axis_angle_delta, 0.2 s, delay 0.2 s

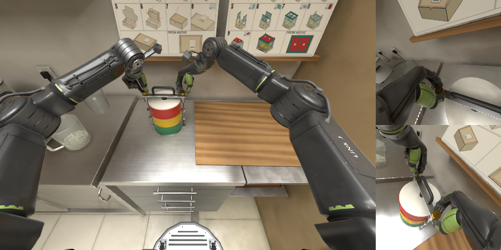R 626 19 224, -13 15 -98, 77 64 -1, 18, tips 14 31 124, 24 65 125, 6 63 124, -10 40 65, -21 39 59. L 631 197 227, 13 -15 -98, -76 -65 0, 15, tips 17 -33 123, 23 -62 124, 6 -64 124, -10 -41 62, -21 -40 56. Base. Head 0 46. Camera 106 0 546, 69 0 -72, 0 -100 0

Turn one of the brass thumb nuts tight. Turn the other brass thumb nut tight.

right position: -0.4 0.1 0.1; rotation: -0.01 0.00 -1.00 38.7; gripper: 0.0; thumb: 0.5 3.4 -1.5; index: -0.3 -1.9 -0.7; middle: -0.1 -1.7 -0.8; ring: 0.0 0.0 -0.5; little: 0.1 0.1 -0.3
left position: -0.3 0.1 0.0; rotation: 0.00 0.00 -1.00 38.8; gripper: 0.0; thumb: 0.1 -2.8 -1.2; index: -0.2 1.3 -0.5; middle: -0.1 1.5 -0.6; ring: 0.0 0.0 -0.4; little: 0.0 0.0 -0.2
base: 0.0 0.0 0.0
